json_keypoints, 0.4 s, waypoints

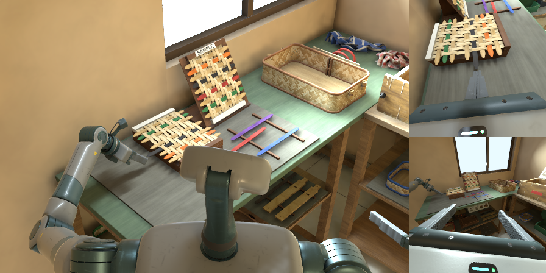R 341 -451 1108, 89 37 -25, 33 -92 -20, 128. L 802 262 902, 48 -48 -74, -71 -70 -1, 0. Base. Camera -573 9 2030, 80 2 -60, 2 -100 -1
{"right": {"points": [234.2, -495.3, 1138.5, 317.1, -382.4, 1122.5, 365.7, -519.1, 1093.6]}, "left": {"points": [744.6, 319.4, 989.7, 795.1, 254.9, 901.4, 809.3, 269.0, 901.6]}, "base": [0.0, 0.0, 0.000]}

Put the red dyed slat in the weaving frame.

{"right": {"points": [233.9, -495.1, 1138.6, 316.8, -382.2, 1122.6, 365.5, -519.0, 1093.7]}, "left": {"points": [748.7, 316.4, 990.6, 798.9, 252.0, 902.1, 813.1, 266.0, 902.2]}}
